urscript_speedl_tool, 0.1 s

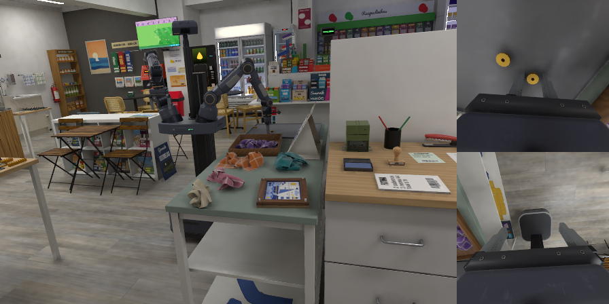R -445 270 1994, 0 100 0, -95 0 31, 110. L 255 558 2320, 0 100 0, -6 0 -100, 35. Base. Camera 576, -2 28 96, 100 8 0

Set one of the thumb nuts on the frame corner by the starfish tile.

speedl(in_tool([0.000, 0.000, 0.000, 0.00, 0.00, 0.00]), a=5) # right
rq_move(0) # right
speedl(in_tool([0.000, 0.000, 0.000, 0.00, 0.00, 0.00]), a=5) # left
rq_move(216) # left
set_base([0.000, 0.000, 0.00])
